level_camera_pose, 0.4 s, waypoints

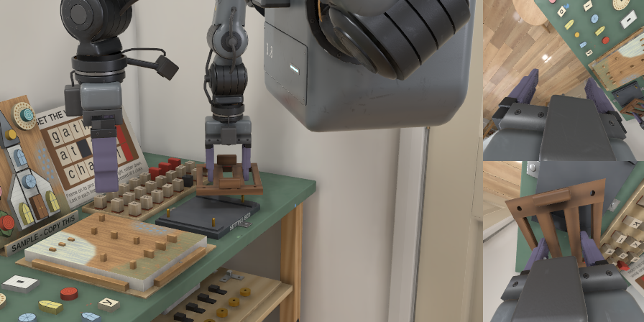R -29 518 1527, 0 100 1, -100 0 -6, 64. L -180 319 956, 0 100 0, -19 0 98, 94. Base. Camera 587, 0 31 95, 100 0 0
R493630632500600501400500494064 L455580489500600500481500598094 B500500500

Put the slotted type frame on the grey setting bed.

R487631622500600500410500543054
